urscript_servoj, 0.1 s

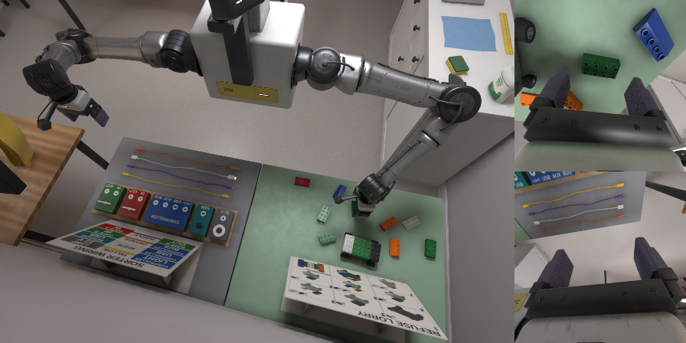R joints -1 87 29 126 105 -114 39, 315 -450 435, 0 0 -100, 0 -100 0, 94. L joints 62 88 -107 119 63 -53 -40, 283 465 66, 0 0 -100, -99 -16 0, 84. Torso joints 377. Camera 689 230 1110, -40 -16 -90, -23 97 -7
servoj([-0.0218, 1.5128, 0.5080, 2.2064, 1.8245, -1.9937, 0.6734]) # right
rq_move(0) # right
servoj([1.0874, 1.5329, -1.8658, 2.0823, 1.1031, -0.9232, -0.6961]) # left
rq_move(26) # left
set_torso([0.377])

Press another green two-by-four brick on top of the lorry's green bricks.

servoj([1.0822, 1.5253, -1.8690, 2.0721, 1.1018, -0.9153, -0.6961]) # left
